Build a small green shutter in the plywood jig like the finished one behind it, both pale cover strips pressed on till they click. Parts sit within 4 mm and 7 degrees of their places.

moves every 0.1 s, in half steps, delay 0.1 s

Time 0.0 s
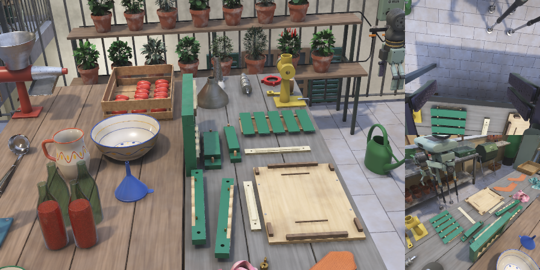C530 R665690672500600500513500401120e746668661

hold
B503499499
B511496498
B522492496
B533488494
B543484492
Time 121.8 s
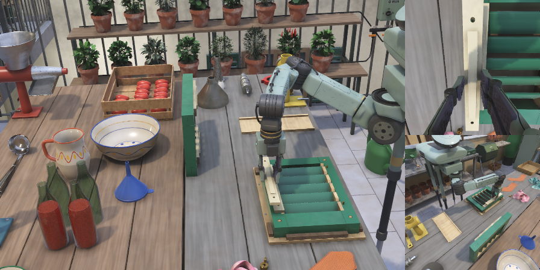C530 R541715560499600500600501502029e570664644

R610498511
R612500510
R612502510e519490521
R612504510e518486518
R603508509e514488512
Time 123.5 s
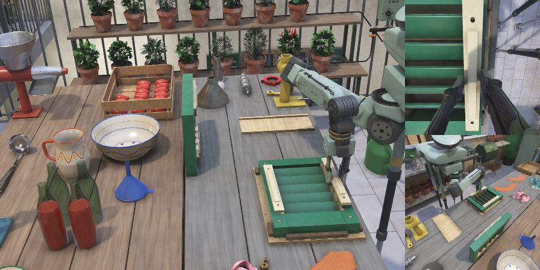C530 R592722565500600500600500502029e573668653

R500510500
R500510500
R501512502
R500514500
R500512500
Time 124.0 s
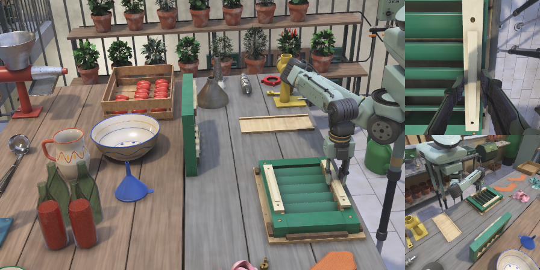C530 R592724565500600500600500502029e573669653

R500510500
R500512500
R500514500
R500514500
hold
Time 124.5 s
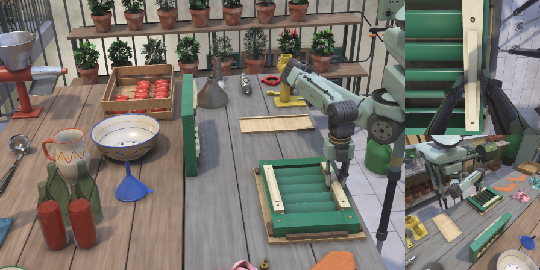C530 R592726565500600500600500502029e573670653

R500516500
hold
hold
R500506500
R500500500500500500510
R500498500500500500509
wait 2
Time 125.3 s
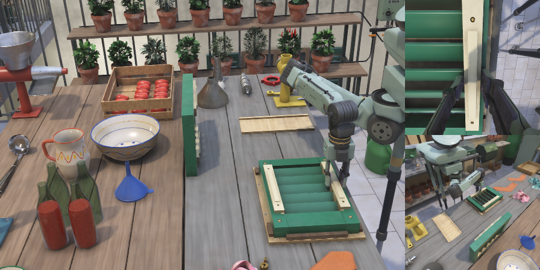C530 R592725565500600500600500502037e573670653

hold
hold
R500476500
R500450500
R500422500e512468498
R500406500500500500540e515460495
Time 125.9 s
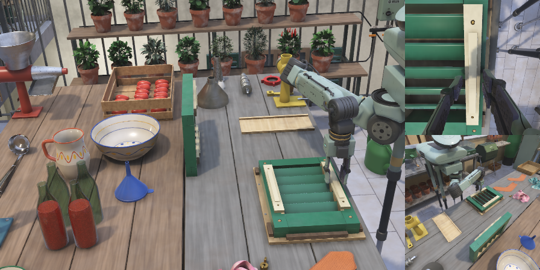C530 R592721565500600500600500502038e573668653

R500400500500500500540e514460492
R500404500500500500540e514464490
R500424500500500500537e511470488
R500444500e508478491
R500470500e504486493
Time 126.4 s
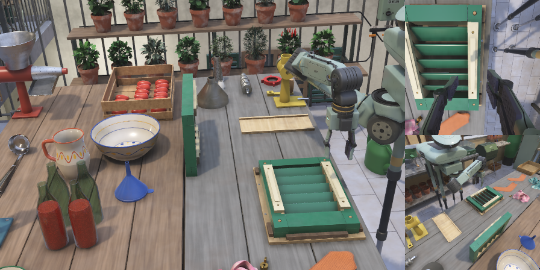C530 R592697565500600499600500502059e577659651

Re501496496
hold
hold
hold
hold
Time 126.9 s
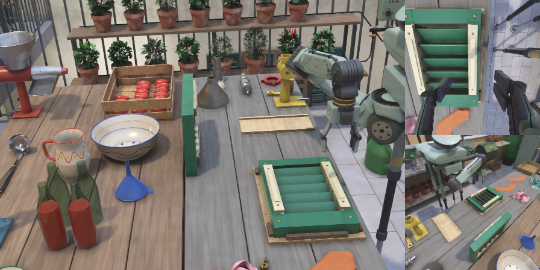C530 R592694565500600500600500502080e577658651

hold
hold
hold
hold
hold
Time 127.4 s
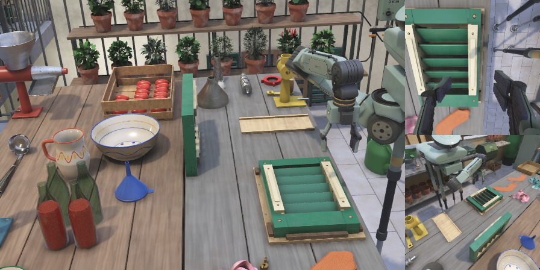C530 R592694565500600500600500502080e577658651

done
